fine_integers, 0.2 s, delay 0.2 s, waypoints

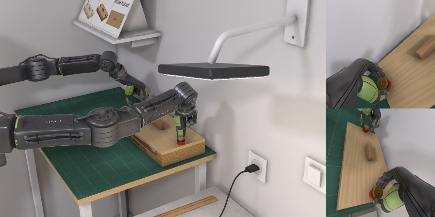R 676 -208 95, 0 2 -100, 57 82 1, 26, tips 16 25 124, 24 66 125, 6 67 125, -10 40 66, -21 39 59. L 674 126 91, -1 0 -100, -99 12 1, 30, tips 16 -24 124, 24 -69 125, 6 -69 124, -10 -41 59, -22 -39 54. Base. Camera -63 -1379 805, 45 79 -40, 86 -51 -3
67567,-20777,9492,-9303,-29907,-276,2647,1551,2457,12403,2400,6556,12532,594,6652,12486,-962,3974,6553,-2099,3917,5878,67413,12571,9112,20810,-23393,-163,3005,1619,-2376,12410,2414,-6891,12508,552,-6870,12420,-984,-4132,5868,-2154,-3925,5379,0,0,0

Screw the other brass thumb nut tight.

67463,-20787,9459,-14684,-27702,-166,684,1714,4812,11654,2191,5410,12124,594,5628,12074,-964,3990,6395,-2097,3932,5719,67413,12571,9312,28253,-13735,-220,3190,1608,-2271,12411,2415,-7006,12513,567,-6949,12455,-978,-4128,6380,-2122,-3843,5770,-11,-1,0
